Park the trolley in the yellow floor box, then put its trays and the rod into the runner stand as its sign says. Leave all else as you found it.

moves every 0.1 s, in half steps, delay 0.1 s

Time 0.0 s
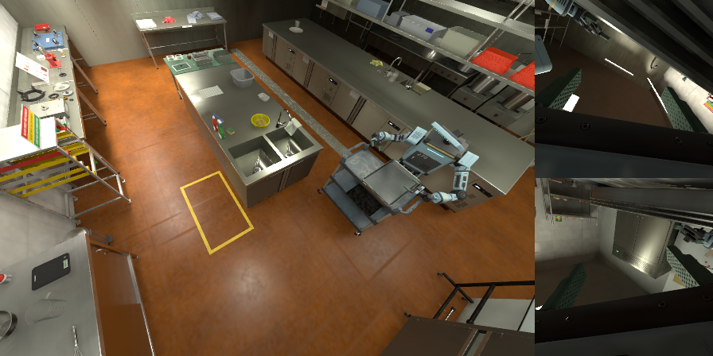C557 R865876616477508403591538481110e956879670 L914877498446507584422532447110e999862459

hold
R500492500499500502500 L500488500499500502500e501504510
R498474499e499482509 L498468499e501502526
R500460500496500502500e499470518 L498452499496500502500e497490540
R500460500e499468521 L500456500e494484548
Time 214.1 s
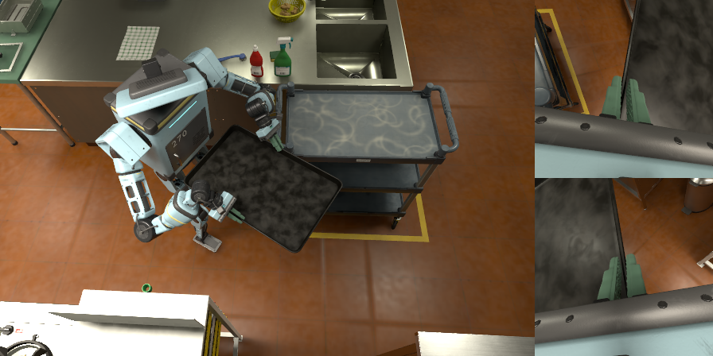C560 R455841395565571474443523421009e363848390 L497841480547571448443479420009e479848571

B474534417
B475534419
B476532423
B476530425
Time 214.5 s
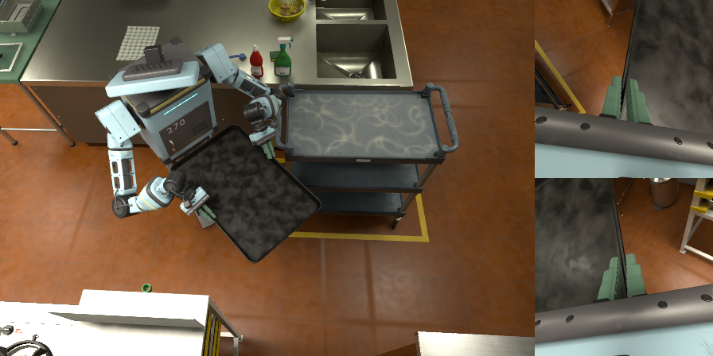C560 R425841398557571458426523437009e334848416 L487841470533571438425479437009e492848563

B477529429
B479527433
B481525438
B482523443
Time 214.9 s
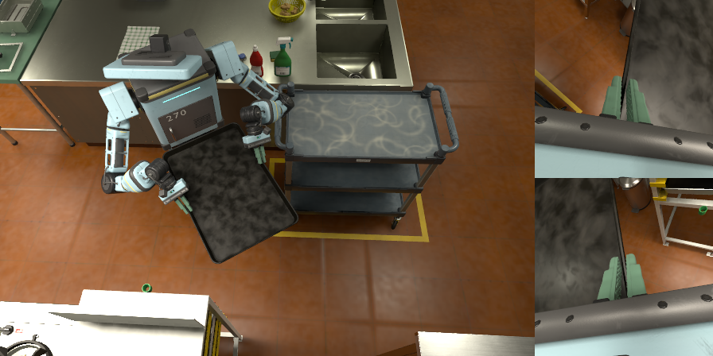C560 R400841406547571447414523454009e316848444 L477841464519571432414479454009e501848553

B484520450
B485518456
B487515463
B490512469
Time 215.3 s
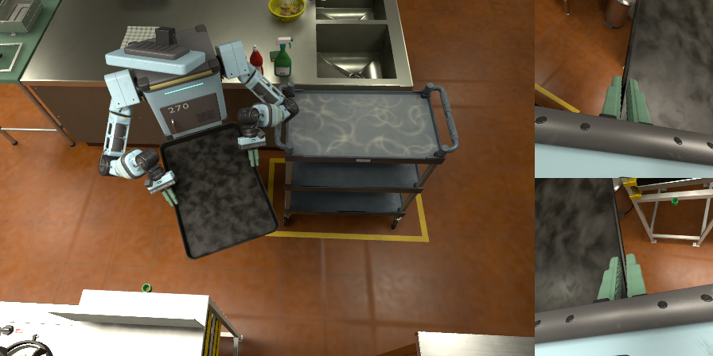C560 R385842415539571441408523467009e306848466 L469841461509571430408479467009e506848545

B492509476
B495506484
R500498500 B497503492
B501501493
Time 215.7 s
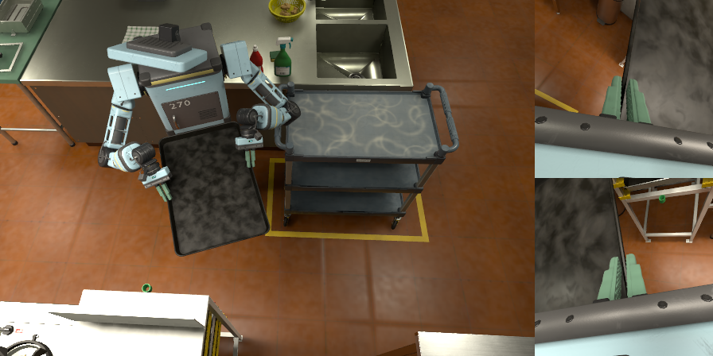C560 R379842419535571438406523473009e303848477 L465841460504571430406479473009e508848541

B506500483
B511499465
B516499449
B519499440
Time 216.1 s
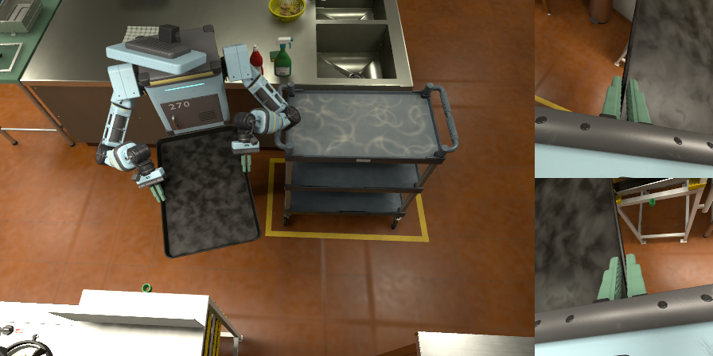C560 R370841417530571436405523480009e299848480 L459841451499571430404479480009e508848532

B520498438
B519498442
B516499451
B511500466
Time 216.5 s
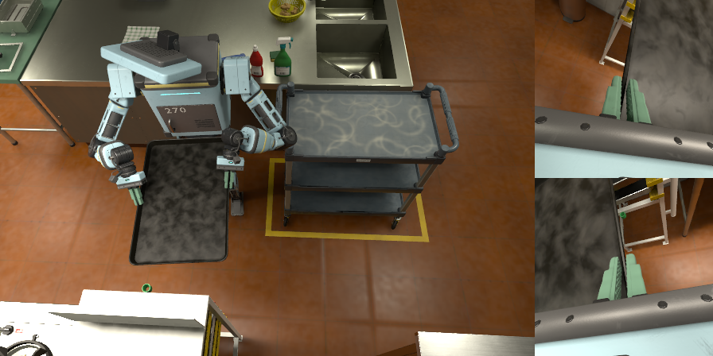C560 R346842414518571432403523497009e288848489 L440841432486571431402479498009e503848503

L500498504500500500500 B504500486
R504496506498498500500 L502496506
hold
R500496504
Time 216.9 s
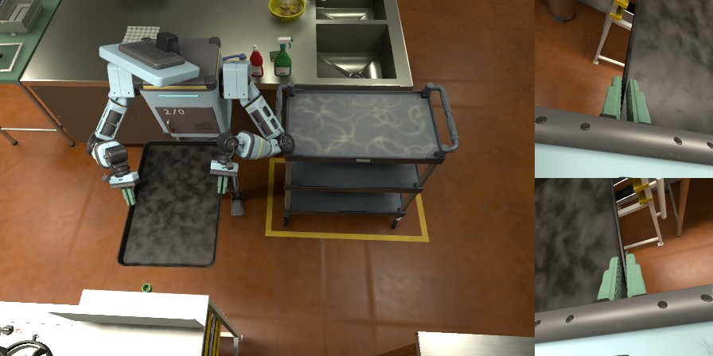C560 R341842415516571431403523501009e285848493 L436842428483571432402479502009e500848493

hold
R500498500
hold
hold
